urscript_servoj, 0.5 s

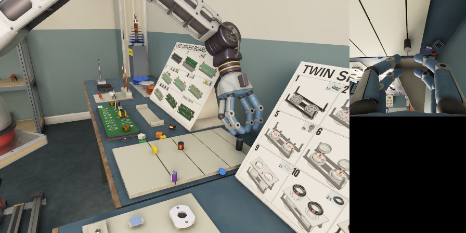R joints 60 49 77 -38 52 10, 547 -673 83, -36 -35 -87, 69 -72 1, 27, tips 19 -22 147, 18 22 147, -18 22 147, -18 -21 147. Torso joints 361. Base. Camera -45 -692 339, 87 32 -37, 35 -94 0
servoj([1.0474, 0.8547, 1.3431, -0.6599, 0.9120, 0.1674])
rq_move(200)
set_thumb([0.019, -0.022, 0.147])
set_index([0.018, 0.022, 0.147])
set_middle([-0.018, 0.022, 0.147])
set_ring([-0.018, -0.021, 0.147])
set_torso([0.361])
set_base([0.000, 0.000, 0.0000])

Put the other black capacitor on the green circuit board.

servoj([1.0528, 0.8724, 1.3362, -0.6466, 0.9044, 0.1625])
rq_move(199)
set_ring([-0.018, -0.022, 0.147])
set_base([0.000, 0.000, -0.0001])
